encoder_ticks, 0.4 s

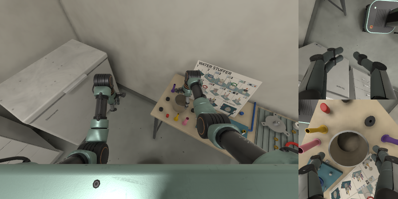R joints 36 0 48 0 -84 -10, 597 -243 917, 0 0 -100, 98 17 0, 119, tips 0 -68 146, 12 68 147, -12 67 147. L joints 16 -4 93 -4 -108 -1, 498 211 992, 0 0 -100, -100 1 0, 24, tips 0 21 145, 12 -20 146, -12 -20 147. Torso joints 906. Base. Head 0 57. Camera 124 0 1654, 54 0 -84, 0 -100 0
2459,2054,2597,2050,1090,1930,119,0,-68,146,12,68,147,-12,67,147,2227,1998,3102,1999,817,2042,24,0,21,145,12,-20,146,-12,-20,147,906,0,0,2048,2048,2701

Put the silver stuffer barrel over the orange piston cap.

2476,2054,2519,2050,1151,1929,119,0,-69,146,12,68,147,-12,67,147,2227,1997,3103,1999,816,2042,24,0,20,145,12,-20,146,-12,-20,147,906,0,0,2048,2048,2701
